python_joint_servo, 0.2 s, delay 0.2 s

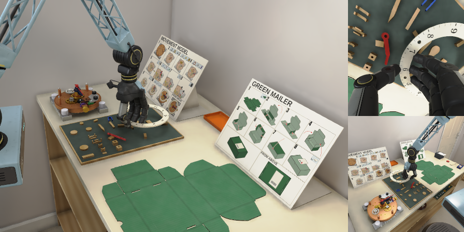R joints -21 28 7 120 -8 29 -8, 565 250 76, 5 1 -100, 74 67 4, 17, tips 0 -25 175, 30 23 178, 0 16 178, -30 23 178. Torso joints 524. Base. Camera 290 -1028 804, 29 83 -47, 95 -31 5
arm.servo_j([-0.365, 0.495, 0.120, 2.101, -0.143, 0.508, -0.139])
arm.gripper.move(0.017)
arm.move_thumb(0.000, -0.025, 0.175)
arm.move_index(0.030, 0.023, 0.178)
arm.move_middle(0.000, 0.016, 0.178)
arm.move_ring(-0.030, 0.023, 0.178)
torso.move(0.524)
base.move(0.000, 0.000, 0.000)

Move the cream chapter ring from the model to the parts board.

arm.servo_j([-0.372, 0.517, 0.113, 2.110, -0.150, 0.475, -0.131])
arm.gripper.move(0.003)
arm.move_thumb(0.000, 0.004, 0.163)
arm.move_index(0.030, 0.005, 0.172)
arm.move_middle(0.000, -0.001, 0.171)
arm.move_ring(-0.030, 0.005, 0.172)
